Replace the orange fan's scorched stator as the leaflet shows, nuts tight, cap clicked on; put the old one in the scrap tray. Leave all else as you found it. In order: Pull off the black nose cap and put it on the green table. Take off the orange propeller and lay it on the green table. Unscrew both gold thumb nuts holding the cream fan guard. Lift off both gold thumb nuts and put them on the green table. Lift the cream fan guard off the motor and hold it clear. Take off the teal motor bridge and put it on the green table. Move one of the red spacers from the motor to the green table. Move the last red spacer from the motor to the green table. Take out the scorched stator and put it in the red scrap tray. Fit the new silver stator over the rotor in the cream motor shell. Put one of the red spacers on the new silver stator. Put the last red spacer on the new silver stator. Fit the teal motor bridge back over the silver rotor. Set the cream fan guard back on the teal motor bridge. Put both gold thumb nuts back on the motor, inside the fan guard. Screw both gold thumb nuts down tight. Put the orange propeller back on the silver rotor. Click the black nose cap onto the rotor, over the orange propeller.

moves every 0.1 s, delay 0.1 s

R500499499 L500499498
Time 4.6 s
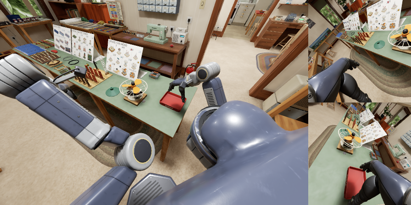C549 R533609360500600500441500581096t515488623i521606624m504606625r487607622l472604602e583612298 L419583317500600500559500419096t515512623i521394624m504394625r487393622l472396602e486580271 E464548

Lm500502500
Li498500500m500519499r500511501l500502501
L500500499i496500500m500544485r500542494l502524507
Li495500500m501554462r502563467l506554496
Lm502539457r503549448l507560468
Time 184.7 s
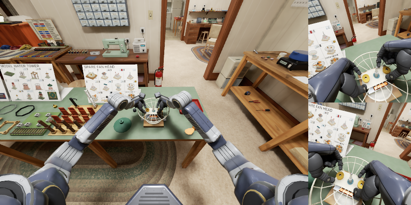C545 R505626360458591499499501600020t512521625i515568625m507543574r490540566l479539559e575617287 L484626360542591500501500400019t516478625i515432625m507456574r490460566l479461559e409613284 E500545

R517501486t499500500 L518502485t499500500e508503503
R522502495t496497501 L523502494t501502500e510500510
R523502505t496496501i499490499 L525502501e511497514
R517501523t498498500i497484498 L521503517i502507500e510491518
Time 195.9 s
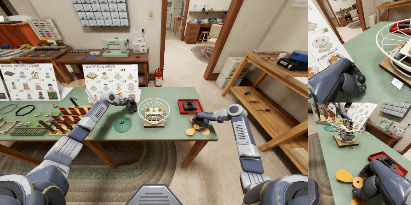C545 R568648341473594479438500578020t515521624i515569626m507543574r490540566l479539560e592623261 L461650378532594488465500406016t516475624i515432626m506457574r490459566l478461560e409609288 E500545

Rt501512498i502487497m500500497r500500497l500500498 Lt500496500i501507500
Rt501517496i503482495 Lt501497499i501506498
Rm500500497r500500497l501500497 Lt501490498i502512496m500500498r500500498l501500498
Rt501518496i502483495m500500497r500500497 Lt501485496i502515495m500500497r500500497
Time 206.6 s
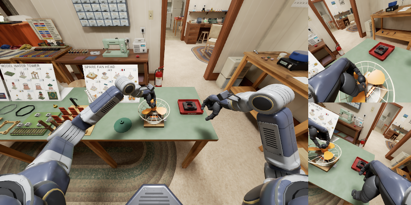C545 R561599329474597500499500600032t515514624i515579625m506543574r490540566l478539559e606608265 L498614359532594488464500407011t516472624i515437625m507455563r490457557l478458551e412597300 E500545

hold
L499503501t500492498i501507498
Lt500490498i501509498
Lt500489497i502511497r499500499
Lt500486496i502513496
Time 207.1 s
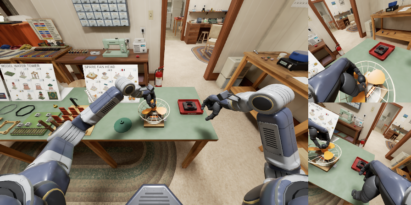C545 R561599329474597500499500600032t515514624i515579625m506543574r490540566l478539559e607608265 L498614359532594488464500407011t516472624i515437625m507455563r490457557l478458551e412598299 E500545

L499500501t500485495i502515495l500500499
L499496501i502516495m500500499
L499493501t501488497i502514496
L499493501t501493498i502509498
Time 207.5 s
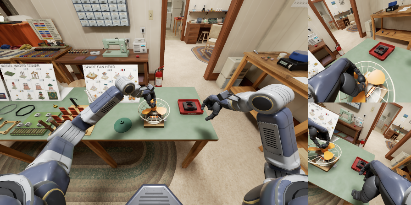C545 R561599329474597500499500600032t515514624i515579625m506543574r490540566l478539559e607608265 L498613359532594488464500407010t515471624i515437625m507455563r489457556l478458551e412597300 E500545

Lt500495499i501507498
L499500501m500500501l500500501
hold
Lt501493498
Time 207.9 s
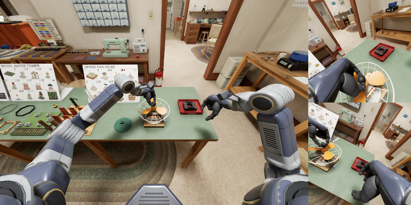C545 R561598329474597500499500600032t515514624i515579625m506543574r490540566l478539559e607608265 L498611359532594488464500407011t515472624i515437625m507455562r489457556l478458551e412596300 E500545

hold
hold
hold
L498502502
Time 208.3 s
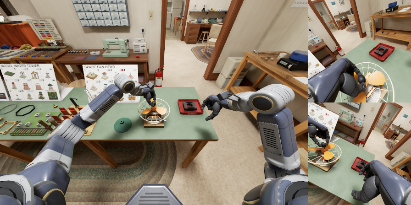C545 R561598329474597500499500600032t515514624i515579625m506543574r490540566l478539559e607608265 L498611359532594488464500407011t515472624i515437625m507455563r489457556l477458551e412596300 E500545

hold
hold
hold
L499505501
L500508502
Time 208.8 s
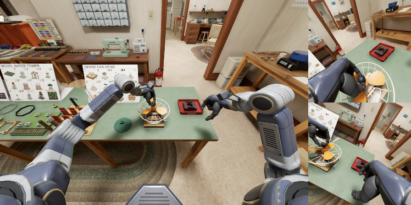C545 R561598329474597500499500600032t515514624i515579625m506543574r490540566l478539559e607608265 L498611359532594488464500407011t515472624i515437625m507455563r489457556l477458551e412596300 E500545

L499508502
L499508501
L499507501e500499501
L499506501
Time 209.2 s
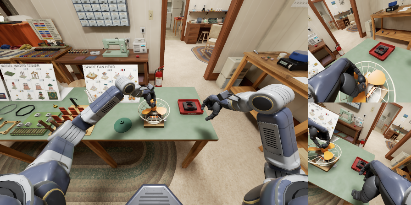C545 R561599329474597500499500600032t515514624i515579625m506543574r490540566l478539559e607608265 L498613359532594488464500407011t515472624i515437625m507455563r489457556l477458551e412598299 E500545

Lt500493498l501500500
Lt500494499
hold
hold
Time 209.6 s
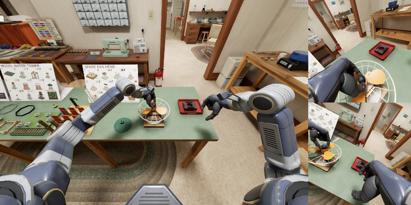C545 R561598329474597500499500600032t515514624i515579625m506543574r490540566l478539559e607607265 L498615359532594488464500407011t515472623i515437625m507455563r489457556l478458551e412598299 E500545

L499503501
L499504501
L498505501
L498505501
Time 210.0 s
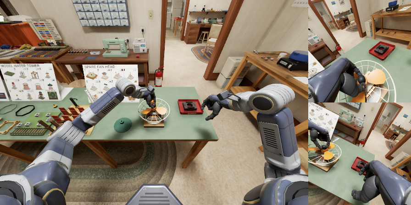C545 R561598329474597500499500600032t515514624i515579625m506543574r490540566l478539559e607607265 L498615359532594488464500407011t515472624i515437625m507455563r489457556l478458551e412598299 E500545

L499505501
L499506501t500491498i501508498
L499508501t501489497i502510497
L499508501t501488497i502511497
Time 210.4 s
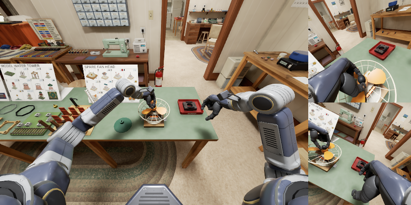C545 R561598329474597500499500600032t515514624i515579625m506543574r490540566l478539559e607608265 L498616359532594488464500407011t515472624i515438625m507455563r489457556l478458551e412599299 E500545

L499508501t500487496i502513496
Lt500485496i502515496
Li502516495m500500499
hold
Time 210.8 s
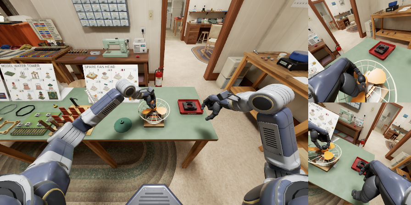C545 R561598329474597500499500600032t515514624i515579625m506543574r490540566l478539559e607608265 L498617360532594488464501407010t516471623i516438625m507455563r489457556l478458551e412599299 E500545

Lt500488497i502512497
L499505501t500496499i501504499m500500501
L499503501t500501500i500499500m500500501
L499502500t500502500i500498500
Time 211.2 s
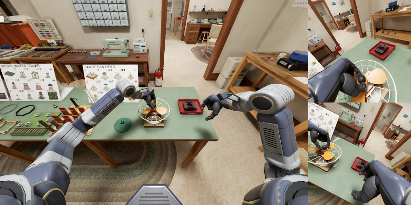C545 R561598329474597500499500600032t515514624i515579625m506543574r490540566l478539559e607608265 L498617360532594488464501407010t516472624i516438625m507455563r489457556l478458551e412599299 E500545

L499498500t500503500i500497500
L499489501t500504500i500496500
L498480501t500512501i500486500m500501505r500502503l501502502
L494477499500499500500t499511501i499487500m500500506r500501503l500501503
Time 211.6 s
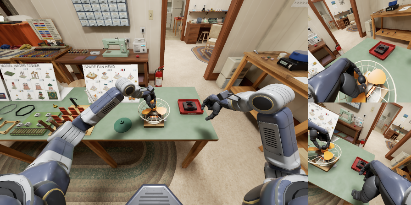C545 R561598329474597500499500600032t515514624i515579625m506543574r490540566l478539559e607607265 L498614359532594488464500407016t516475624i516434625m507455563r489457556l478458551e412598299 E500545

L488480495500498500500t499507500m500500506r501502506l501502505
L474487488500496501500m499500506r500501503l500500504e483494493
L460493482500494501500r500500502l500500502e475499483
L454496479500492501500r500500502l500500502e473504477
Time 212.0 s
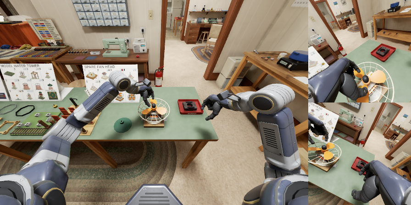C545 R561598329474597500499500600032t515514624i515579625m506543574r490540566l478539559e606607265 L492605356531594489467500406032t515485624i515421625m506456571r490459562l478460556e407594299 E500545

L453496479500492502500m500500501e475504475
L454496479499493502500r500500502e477504474
L454496479499493502500m500500501r500500502l501500501e479504473
L454497479500492502500e480504471
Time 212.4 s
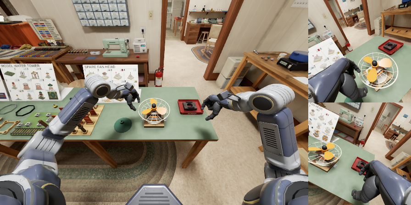C545 R561598329474597500499500600032t515514624i515579625m506543574r490540566l478539559e607608265 L473603346531595493479500402032t515485624i515421625m506456574r490459564l478460558e395597286 E500545

L454497479500492502500l500500501e481503469
L453496479499493502500r500501501
L453496479499493502500
L454497479499492502500
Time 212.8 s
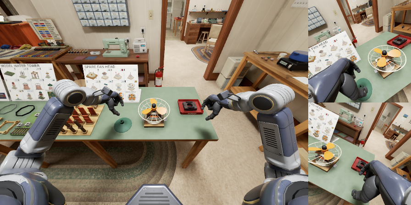C545 R561598329474597500499500600032t515514624i515579625m506543574r490540566l478539559e607607265 L452600337528596498491500400032t515485624i515421625m506456574r490459565l478460559e387600271 E500545

L457497480500493502500e490501468
L473498488500496501500
hold
hold
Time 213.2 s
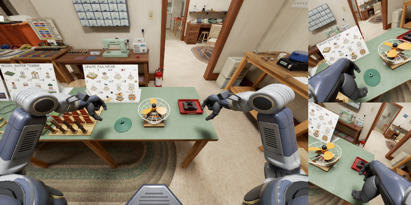C545 R562598329474597500499500600032t515514624i515579625m506543574r490540566l478539559e607608265 L436598328527596501501501400032t515485624i515421625m506456574r490460566l478460559e383602257 E500545

hold
hold
hold
hold
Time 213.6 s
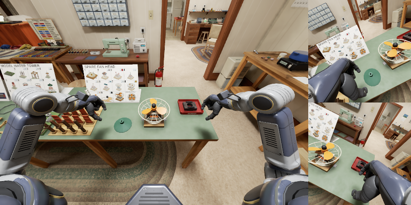C545 R561598329474597499499500600032t515514624i515579625m506543574r490540566l478539559e607607265 L436598328526596500501500400032t515485624i515421625m506456574r490460566l478460559e383601257 E500545

hold
hold
hold
hold
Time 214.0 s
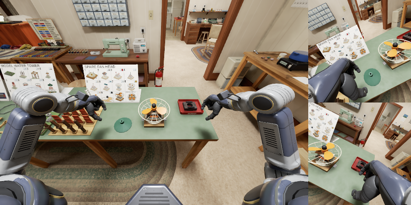C545 R561598329474597500499500600032t515514624i515579625m506543574r490540566l478539559e607607265 L436598328526596500501500400032t515485624i515421625m506456574r490460566l478460559e383601258 E500545

hold
hold
hold
hold
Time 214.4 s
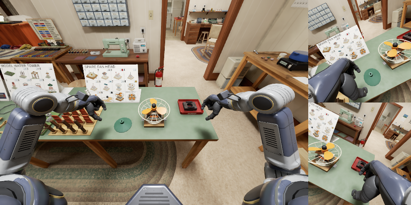C545 R561598329474597500499500600032t515514624i515579625m506543574r490540566l478539559e607607265 L436598328526596500500500400032t515485624i515421625m506456574r490460566l478460559e383601258 E500545

done
